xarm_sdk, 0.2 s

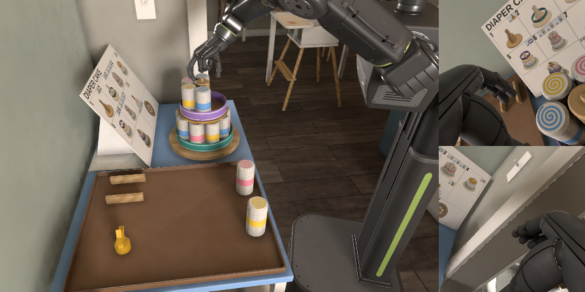R 477 -252 1174, 25 0 -97, 97 0 25, 81, tips 13 -10 103, 18 89 104, 3 89 105, -11 90 102, -24 88 86. L 566 108 1074, 1 2 -100, -86 -51 -2, 61, tips 13 -2 105, 20 -76 105, 6 -76 105, -8 -34 54, -18 -33 48. Base. Camera 331 941 1447, 18 -79 -59, -97 -23 0
right.set_servo_cartesian([476.7, -251.8, 1174.0, 165.2, -0.2, 89.9])
right.set_gripper_position(850)
right.move_thumb(12.6, -10.3, 103.3)
right.move_index(17.7, 89.0, 104.3)
right.move_middle(3.3, 89.5, 105.3)
right.move_ring(-10.5, 89.9, 102.2)
right.move_little(-23.7, 87.8, 85.8)
left.set_servo_cartesian([566.1, 108.4, 1074.0, -178.9, 0.5, -59.1])
left.set_gripper_position(646)
left.move_thumb(12.7, -2.3, 104.5)
left.move_index(19.8, -75.9, 105.1)
left.move_middle(5.8, -76.4, 105.2)
left.move_ring(-8.2, -33.7, 54.1)
left.move_little(-18.5, -33.3, 47.6)
base.move(0.0, 0.0, 0.0)

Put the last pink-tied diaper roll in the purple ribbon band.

right.set_servo_cartesian([476.1, -251.0, 1174.5, 165.2, -0.1, 89.9])
left.set_servo_cartesian([528.6, 148.9, 1080.5, -179.4, 0.7, -71.1])
left.set_gripper_position(647)
left.move_thumb(12.8, -2.1, 104.5)
left.move_index(19.7, -76.1, 105.1)
left.move_middle(5.7, -76.5, 105.3)
left.move_ring(-8.2, -33.7, 55.4)
left.move_little(-17.5, -33.3, 48.6)
base.move(-0.1, 0.1, 0.0)
